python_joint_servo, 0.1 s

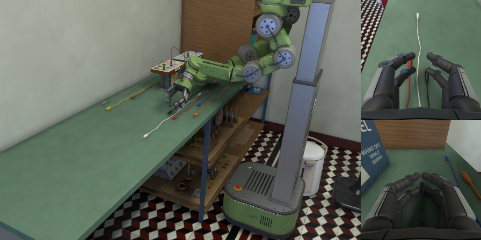R joints -35 14 40 15 59 147 -29, 479 -166 27, 5 -96 -28, -100 -5 1, 2, tips 18 -9 147, 18 9 147, -18 17 149, -18 -9 147. L joints 6 -35 78 52 100 100 -36, 453 431 67, 9 77 -64, 99 -3 10, 22, tips 18 19 147, 18 -19 147, -18 -19 147, -18 19 146. Torso joints 683. Base. Camera -277 1800 742, 40 -80 -44, -89 -46 3
right.servo_j([-0.610, 0.250, 0.698, 0.268, 1.034, 2.568, -0.508])
right.gripper.move(0.002)
right.move_thumb(0.018, -0.009, 0.147)
right.move_index(0.018, 0.009, 0.147)
right.move_middle(-0.018, 0.017, 0.149)
right.move_ring(-0.018, -0.009, 0.147)
left.servo_j([0.112, -0.606, 1.364, 0.906, 1.740, 1.752, -0.630])
left.gripper.move(0.022)
left.move_thumb(0.018, 0.019, 0.147)
left.move_index(0.018, -0.019, 0.147)
left.move_middle(-0.018, -0.019, 0.147)
left.move_ring(-0.018, 0.019, 0.146)
torso.move(0.683)
base.move(0.000, 0.000, 0.000)

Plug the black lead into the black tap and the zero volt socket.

right.servo_j([-0.605, 0.229, 0.724, 0.279, 1.037, 2.571, -0.510])
right.gripper.move(0.003)
right.move_index(0.018, 0.010, 0.147)
right.move_middle(-0.018, 0.001, 0.144)
right.move_ring(-0.018, -0.010, 0.146)
left.servo_j([0.112, -0.603, 1.365, 0.904, 1.739, 1.754, -0.631])
